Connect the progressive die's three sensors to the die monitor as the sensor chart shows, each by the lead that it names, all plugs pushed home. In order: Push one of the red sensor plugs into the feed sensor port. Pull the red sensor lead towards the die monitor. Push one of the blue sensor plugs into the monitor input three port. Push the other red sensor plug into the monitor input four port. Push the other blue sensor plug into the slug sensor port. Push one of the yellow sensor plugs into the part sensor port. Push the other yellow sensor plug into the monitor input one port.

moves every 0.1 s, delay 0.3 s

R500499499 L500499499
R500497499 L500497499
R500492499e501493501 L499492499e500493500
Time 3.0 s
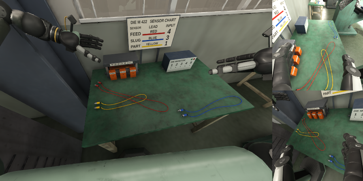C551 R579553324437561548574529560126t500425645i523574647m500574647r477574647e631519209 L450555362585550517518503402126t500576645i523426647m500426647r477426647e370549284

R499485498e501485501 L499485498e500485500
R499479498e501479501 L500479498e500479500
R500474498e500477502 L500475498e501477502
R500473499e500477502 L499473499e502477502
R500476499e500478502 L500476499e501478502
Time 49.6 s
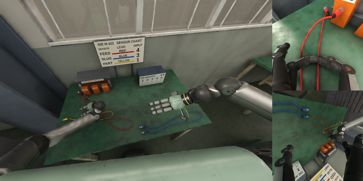C551 R533619317430571506433436463126t500424645i523598634m500574647r477598634e638570263 L394677354434565538559513580000t500509628i523422645m500497630r477399630e388612265

R488512488476521501500e491525497
R489511488477520501500e490523496
R490510489479519501500r500504496e491522494
R490509489480518501500i500504497e492520493
R491508490481517501500r500504497e491519493
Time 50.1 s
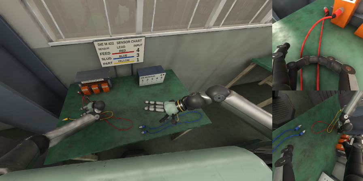C551 R526627311428570502433430525126t500424645i523597634m500574647r477599633e634584262 L394677354434565538559513580000t500509628i523422645m500497630r477399630e388612266

R492508491482516500500r500503498e492518493
R492507491483515500500i500504496r500503497e493516493
R493506491485514500500e492514493
R494505492486513500500i500504497r500502498e493513493
R494505493487512500500i500502498e494511494
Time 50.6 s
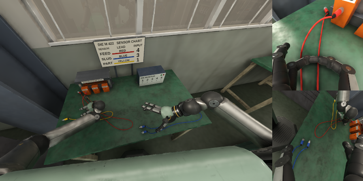C551 R522633305427568500453450572126t500424645i523599632m500574647r477602630e629595258 L394677354434565538559513580000t500509628i523422645m500497630r477399630e388612266

R495504494489510500500i500504497e494510494
R495503494491508500500i500502498e494509495
R496503495492507500500i500501499e496507496
R497503496493506500500e497506496
R498502497495505500500i500502498e497504497
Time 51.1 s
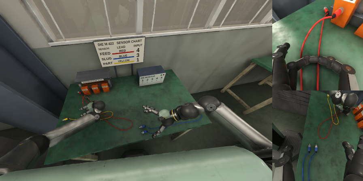C551 R519636302426568500471468590126t500424645i523602630m500574647r477601631e625602254 L394677354434565538559513580000t500509628i523422645m500497630r477399630e388612266

R498501498497503500500
R498500499498502500500
hold
hold
hold
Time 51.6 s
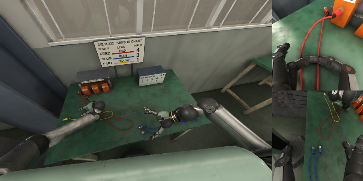C551 R518637300426567500480479596126t500424645i523601631m500574647r477601630e623604252 L394677354434565538559513580000t500509628i523422645m500497630r477399630e388612266

hold
R498499499
R498499498
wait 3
R498505500t500501500i500502498r500501499
R498512500t500504500m500496500e502498498
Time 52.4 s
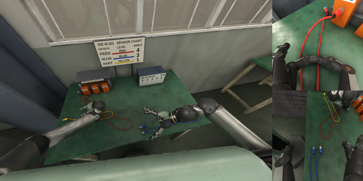C551 R518637300426567500481480596126t500424645i523601631m500574647r477601630e623604252 L394677354434565538559513580000t500509628i523422645m500497630r477399630e388612266

R499523499t500507500m500493500e504496496
R500532499t500510500m500490500e499502491
R499537499t500511500m500490500
R499539499t500509500m500490500
R499534498t500507499m500489499
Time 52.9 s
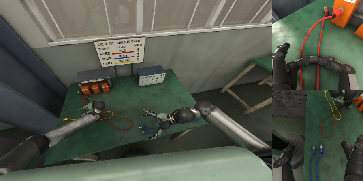C551 R518644300426567500481480596120t500430645i523600631m500568647r477601631e624604251 L394677354434565538559513580000t500509628i523422645m500497630r477399630e388612266

R499526498500499499500t500506499m500489499
R499517500t500506500m500489500
R499510500t500507500m500490498
R499504499t500508500m500489494
R499501499t500509500m500489489
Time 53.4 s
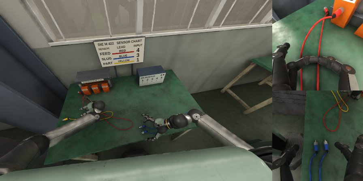C551 R518662300426567499480480596091t500442645i523600631m500551646r477601631e620609246 L394677354434565538559513580000t500509628i523422645m500497630r477399630e388612266

Rt500509498m500489486
Rt500509495m500490490
Rt500509492m500490495
Rt500509490m500497499
Rt500509488m500496500
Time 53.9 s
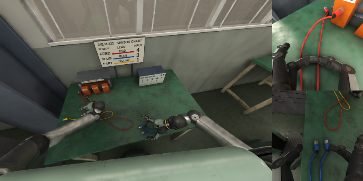C551 R518664300426568499480480596062t500453645i523600631m500533633r477601631e619610246 L394677354434565538559513580000t500509628i523422645m500497630r477399630e388612266

Rt500509491m500497500
Rt500508495
Rt500507498
Rt500497504i500502498m500496499
Rt500503501i500503497m500499500r500503497
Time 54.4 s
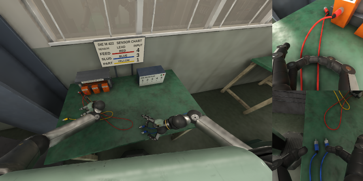C551 R518664300426568499480480596039t500468630i523600631m500525631r477601631e619610246 L394677354434565538559513580000t500509628i523422645m500497630r477399630e388612266

Rt500503500
Rm500501500
R497501500i500504496
R493505502501499500500
R490509503501497500500i500503498
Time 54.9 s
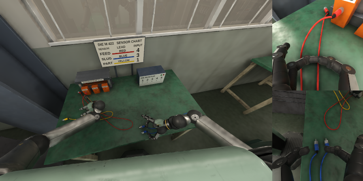C551 R518664300426568499480480596033t500472630i523600632m500523631r477601631e619610246 L394677354434565538559513580000t500509628i523422645m500497630r477399630e388612266

R490513502500497500500
R493514501
R497513500 Lt500482486
R499510499
R499507499
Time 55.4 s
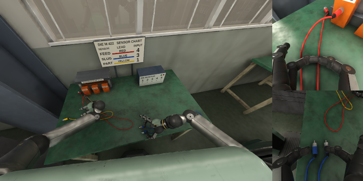C551 R514668301426567497478479595032t500474629i523601630m500524631r477601631e616613248 L395677354434565538559513580000t500509628i523422645m500497630r477399630e388612266

hold
hold
hold
R500501500
R500503499
